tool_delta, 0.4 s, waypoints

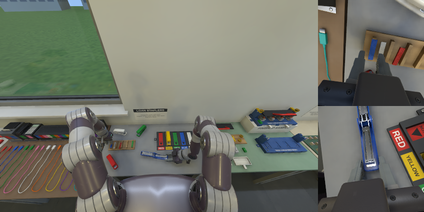R 66 871 307, -72 69 11, 14 -1 99, 33. L -405 823 408, 0 100 0, 100 0 5, 27. Base. Camera 889, 0 70 71, 100 0 0

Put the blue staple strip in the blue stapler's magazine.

R499500501500500500490 L503503532500501500500 B500500500
